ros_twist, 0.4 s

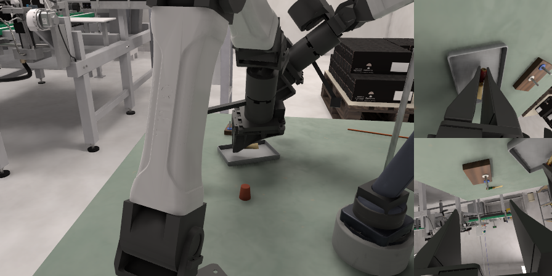R 375 -138 95, 55 50 -66, -68 73 -1, 75. L 331 -2 25, 28 -21 -94, 83 -45 34, 9. Camera -195 388 349, 78 -47 -42, -52 -85 -1

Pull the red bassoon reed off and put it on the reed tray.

right_twist: {linear: {x: -0.014, y: -0.016, z: 0.048}, angular: {x: 0.01, y: 0.00, z: 0.01}}
right_gripper: {position: 0.075}
left_twist: {linear: {x: -0.001, y: 0.001, z: -0.016}, angular: {x: -0.01, y: 0.00, z: 0.02}}
left_gripper: {position: 0.004}
